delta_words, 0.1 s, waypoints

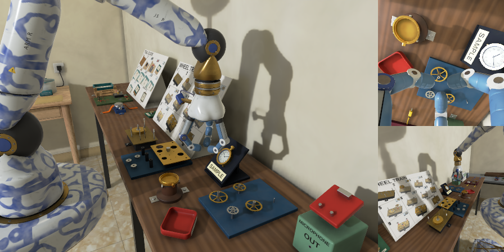R 39 305 577, -1 100 0, 96 1 27, 20, tips 0 -18 133, 15 9 133, -15 9 132. Base. Camera 1303, 0 38 92, 100 1 0

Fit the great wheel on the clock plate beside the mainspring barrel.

R right 23 down 1 near 29 cw 6 open 1t500500500i500500500m500500500 B500500500
